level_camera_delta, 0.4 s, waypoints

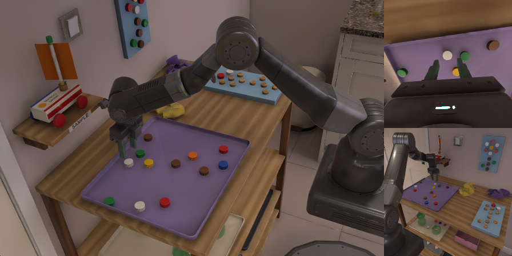R -251 839 989, -11 99 6, 49 0 87, 44. Base. Camera 1750, -3 61 79, 100 6 0

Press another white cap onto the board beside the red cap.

R495523500500501501500 B500500500
